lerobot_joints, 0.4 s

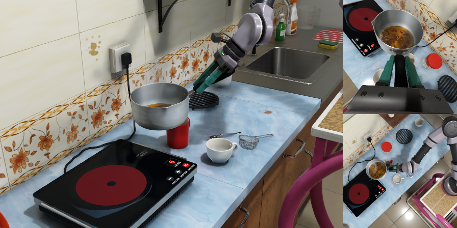R joints 25 48 69 136 64 -48 104, 688 190 245, 55 38 -74, 69 -71 14, 30. Camera 66 1282 746, 50 -75 -43, -84 -55 -1
{"j1.pos": 25.3, "j2.pos": 47.6, "j3.pos": 69.2, "j4.pos": 135.9, "j5.pos": 63.9, "j6.pos": -48.1, "j7.pos": 104.4, "grip.pos": 37}

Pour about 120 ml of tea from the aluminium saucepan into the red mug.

{"j1.pos": 19.2, "j2.pos": 42.3, "j3.pos": 65.8, "j4.pos": 141.0, "j5.pos": 71.4, "j6.pos": -66.4, "j7.pos": 121.6, "grip.pos": 0}
